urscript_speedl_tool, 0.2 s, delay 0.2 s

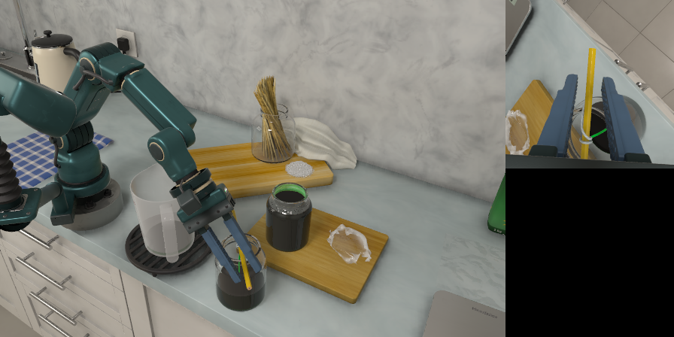R -8 535 511, 52 78 -34, -85 50 -14, 26. Camera 657, 0 55 83, 100 -1 0

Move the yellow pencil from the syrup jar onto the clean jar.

speedl(in_tool([0.030, -0.039, -0.148, 0.00, 0.00, 0.00]), a=5)
rq_move(109)
